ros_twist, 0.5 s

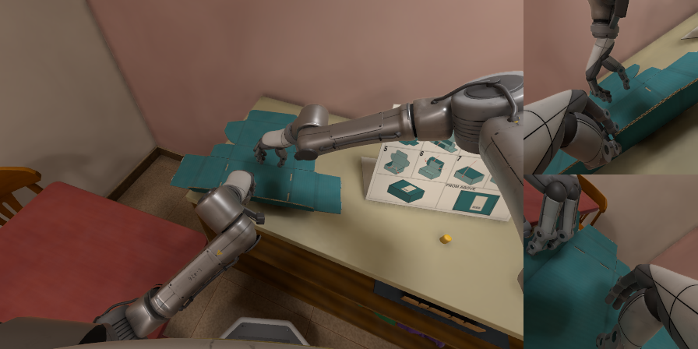R 660 12 49, 7 -1 -100, 30 95 1, 45, tips 14 20 134, 25 82 135, 6 82 135, -11 82 131. L 513 76 57, 21 -3 -98, -97 13 -21, 0, tips 17 -42 133, 27 -55 134, 6 -56 134, -11 -56 131. Base. Head 4 52. Camera 130 5 662, 61 4 -79, 7 -100 0

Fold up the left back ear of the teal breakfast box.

right_twist: {linear: {x: 0.013, y: 0.052, z: -0.057}, angular: {x: -0.01, y: 0.00, z: 0.30}}
right_gripper: {position: 0.046}
right_thumb: {thumb_x: 0.000, thumb_y: 0.000, thumb_z: 0.000}
right_index: {index_x: 0.000, index_y: 0.000, index_z: 0.000}
right_middle: {middle_x: 0.000, middle_y: 0.000, middle_z: 0.000}
right_ring: {ring_x: 0.000, ring_y: 0.000, ring_z: 0.000}
left_twist: {linear: {x: -0.009, y: -0.005, z: 0.002}, angular: {x: 0.00, y: -0.01, z: 0.24}}
left_gripper: {position: 0.000}
left_thumb: {thumb_x: -0.004, thumb_y: 0.061, thumb_z: 0.027}
left_index: {index_x: 0.015, index_y: -0.031, index_z: 0.016}
left_middle: {middle_x: 0.002, middle_y: -0.014, middle_z: 0.007}
left_ring: {ring_x: 0.001, ring_y: -0.013, ring_z: 0.006}
cmd_vel: {linear: {x: 0.000, y: 0.000}, angular: {z: 0.000}}
head: {pan: 0.00, tilt: 0.00}
